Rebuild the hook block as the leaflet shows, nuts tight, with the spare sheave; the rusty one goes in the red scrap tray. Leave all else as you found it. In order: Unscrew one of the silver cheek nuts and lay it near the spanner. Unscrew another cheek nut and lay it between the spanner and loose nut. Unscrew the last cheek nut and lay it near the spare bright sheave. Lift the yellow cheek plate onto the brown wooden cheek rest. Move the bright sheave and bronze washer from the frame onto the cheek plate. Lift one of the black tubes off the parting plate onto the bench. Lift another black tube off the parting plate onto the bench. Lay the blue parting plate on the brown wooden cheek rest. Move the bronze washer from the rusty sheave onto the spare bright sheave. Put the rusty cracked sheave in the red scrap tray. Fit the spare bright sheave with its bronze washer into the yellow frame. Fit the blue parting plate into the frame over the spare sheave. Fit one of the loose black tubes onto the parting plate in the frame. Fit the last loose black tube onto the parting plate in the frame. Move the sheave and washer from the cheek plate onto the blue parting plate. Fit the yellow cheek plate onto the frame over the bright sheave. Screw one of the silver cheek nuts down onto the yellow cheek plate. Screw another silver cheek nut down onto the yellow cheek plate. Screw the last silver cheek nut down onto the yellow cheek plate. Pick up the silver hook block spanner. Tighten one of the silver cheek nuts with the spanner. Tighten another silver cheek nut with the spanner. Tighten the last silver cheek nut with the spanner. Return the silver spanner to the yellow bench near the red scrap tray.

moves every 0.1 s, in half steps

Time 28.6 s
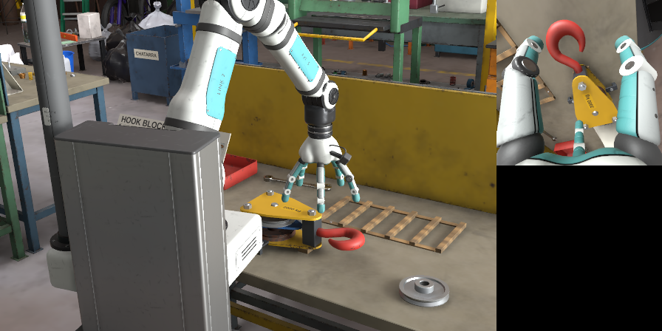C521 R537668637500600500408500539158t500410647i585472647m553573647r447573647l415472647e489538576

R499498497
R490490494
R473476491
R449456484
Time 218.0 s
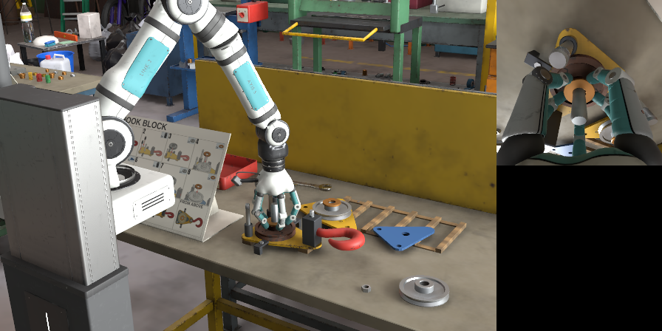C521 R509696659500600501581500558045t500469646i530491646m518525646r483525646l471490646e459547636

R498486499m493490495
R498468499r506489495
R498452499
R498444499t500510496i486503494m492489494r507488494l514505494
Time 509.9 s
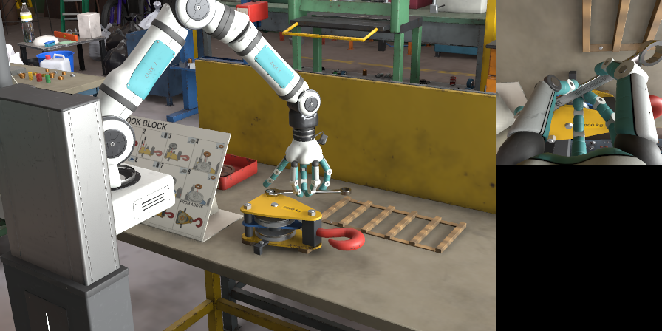C521 R529682675500600500497500400018t500483646i549485647m508515646r489514647l395466636e463551640

Rt500513493i554481489m494489494r509489493l498499498
R498498499t500517490i532487491m493487492r508487492l505501504
R500498500i502498500l507502505
R504498500t500517490i495501503r506488493l506502505
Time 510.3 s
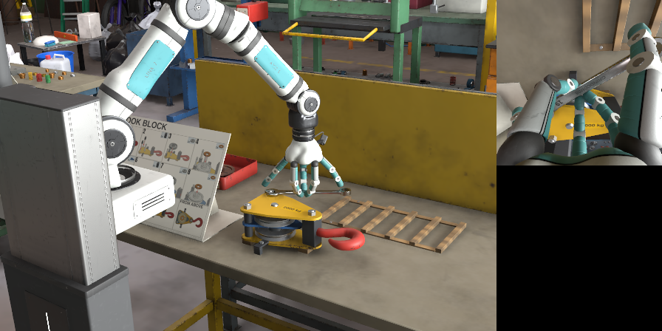C521 R529682676500600500496500400016t500483646i599468640m507513645r491513646l395466636e463551640

R508496502i493502504l506502505
R511496502m495488493r505488493l506502504
R512496500i495502502l503501502
R513496501i496501502l502501501
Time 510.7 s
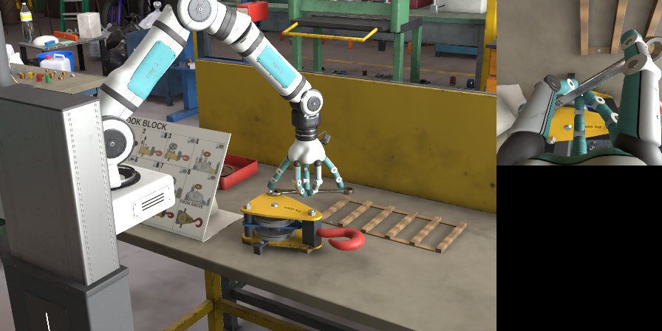C521 R532682676500600500496500400016t500483646i592470644m507513645r491513646l402468641e464552641

R515494502m496488493r504487493l503501502
R512494503
hold
hold
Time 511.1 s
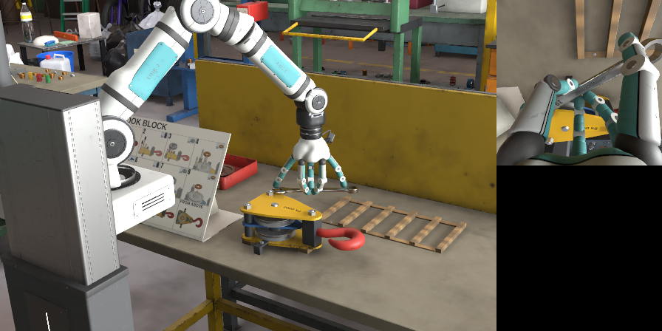C521 R534682677500600500496500400016t500483646i589471645m507513645r490513646l404469642e465553641

hold
hold
R499476497500498500500
R503456495500494500500m497488494r503487494
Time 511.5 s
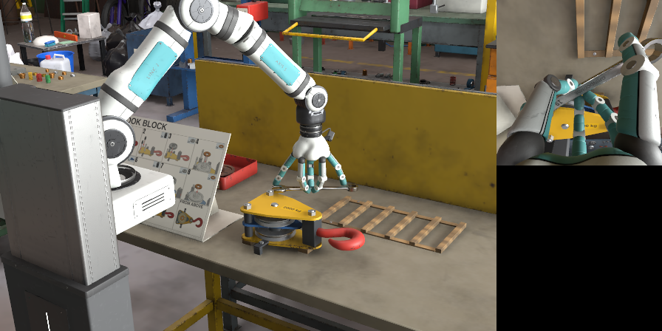C521 R535679677500600500497500400016t500483646i589471645m507513645r490513646l405469643e464552641

R515444486501482498500
R530448474500466500500
R549462462500446500500
R562482451500432500500
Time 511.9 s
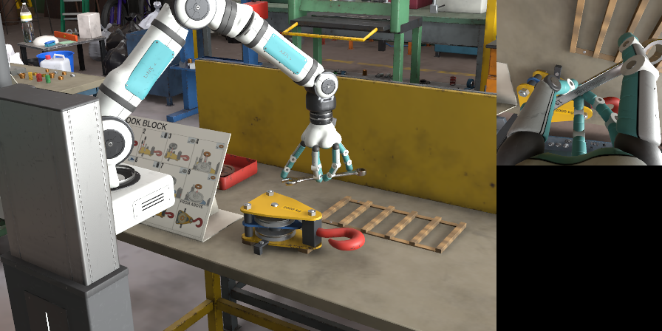C521 R543670671500600500528500404017t500483646i589471645m507513645r490513646l405469643e464550637

R563508449500430500500
R556528454500438500500
R536544468500456500500t501518489m498487494r503486493
R517546482500476500500
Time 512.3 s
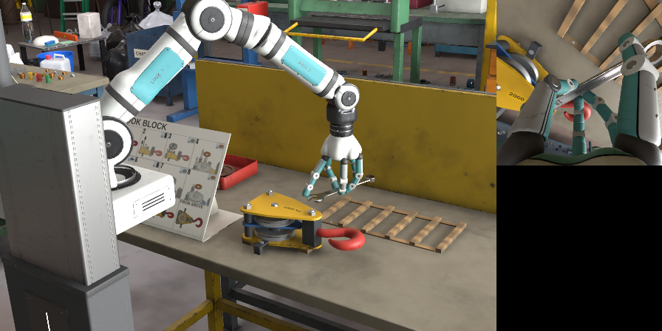C521 R553677662499600500563501422017t500483646i589471645m507513645r490513646l405469643e472557635

R506536494
R501524498499498497500
R498510499
hold
